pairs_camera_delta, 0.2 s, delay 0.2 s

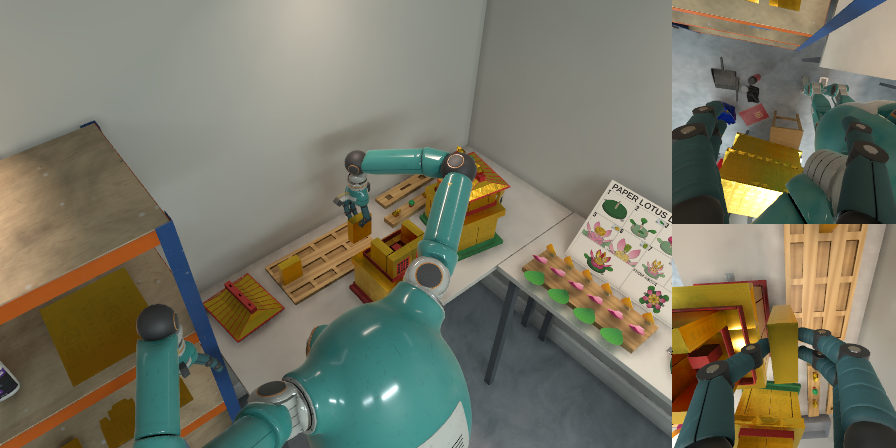R 69 -15 1807, 4 69 72, -59 -57 57, 25, tips 0 -21 145, 12 20 146, -12 21 146. L -309 345 1189, 6 70 71, 73 -51 45, 126, tips 0 75 145, 12 -74 147, -12 -74 147. Base. Camera 2268, -5 -70 -71

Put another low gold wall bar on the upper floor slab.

R: position x=+80 y=-25 z=-39 rotation rx=-0.2 ry=+0.2 rz=-0.2 grip=-15 thumb thumb_x=+0 thumb_y=+8 thumb_z=-3 index index_x=+0 index_y=-6 index_z=-2 middle middle_x=+0 middle_y=-5 middle_z=-1 | L: position x=+0 y=+0 z=+0 rotation rx=+0.0 ry=+0.0 rz=+0.0 | base forward=+0 left=+0 turn_left=+0.0
